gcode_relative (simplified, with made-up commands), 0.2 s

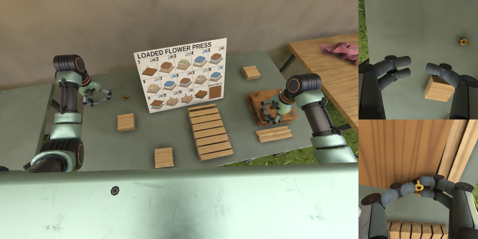R 429 -436 61, 0 0 -100, -94 -33 0, 5, tips 0 -13 129, 12 9 131, -12 9 130. L 534 376 73, 0 0 -100, 35 -94 0, 24, tips 0 21 130, 12 -20 131, -12 -20 131. Base. Camera 116 -2 683, 45 -1 -89, -3 -100 0

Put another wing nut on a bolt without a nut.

T1 G91 G1 X0.0 Y0.0 Z0.0 A0.0 B0.0 C0.0 S0.0
T1 M100 (thumb) 0.0 -0.9 0.5
T1 M100 (middle) 0.0 0.9 0.2
T2 G91 G1 X0.0 Y0.0 Z0.0 A0.0 B0.0 C0.0 S23.6
